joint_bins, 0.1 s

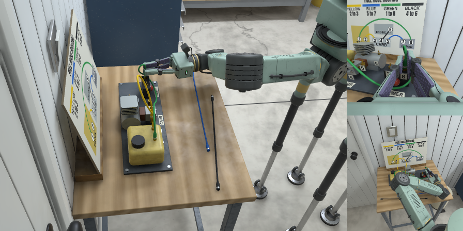R joints -9 107 117 130 -7 -107 55, 704 -294 88, 99 -14 -1, -14 -99 3, 9. Torso joints 590. Base. Camera 1091 602 845, -34 -62 -70, -90 44 5

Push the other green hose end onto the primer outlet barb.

129 127 129 127 129 128 128 0 128 128 128 128
